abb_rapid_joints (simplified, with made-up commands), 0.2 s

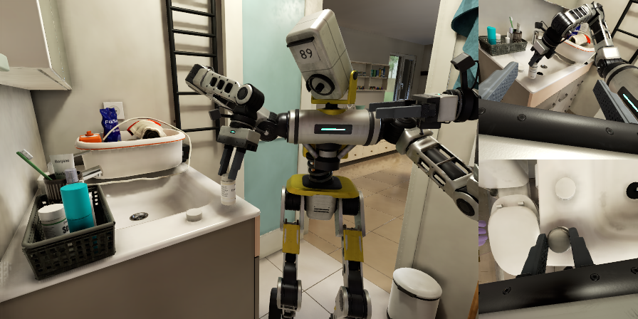R joints -18 126 31 131 -82 75 93, 377 -293 105, 33 -23 -91, -57 -82 0, 31. L joints 50 26 -10 115 -63 78 -20, 354 56 266, -16 -99 -7, -99 15 6, 110. Torso joints 313. Camera 955 -128 297, -94 -22 -25, -22 98 -2
T_ROB_R: MoveAbsJ [-17.6,126.4,31.1,131.0,-82.4,74.7,93.4], v10, fine, tool0;
T_ROB_R: g_MoveTo 31.0;
T_ROB_L: MoveAbsJ [49.9,25.7,-10.4,114.5,-62.7,78.1,-20.3], v10, fine, tool0;
T_ROB_L: g_MoveTo 110.0;
Set_torso [312.7];

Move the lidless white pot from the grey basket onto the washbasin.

T_ROB_R: MoveAbsJ [-18.3,127.1,31.0,132.8,-83.4,73.7,96.2], v60, fine, tool0;
T_ROB_R: g_MoveTo 25.2;
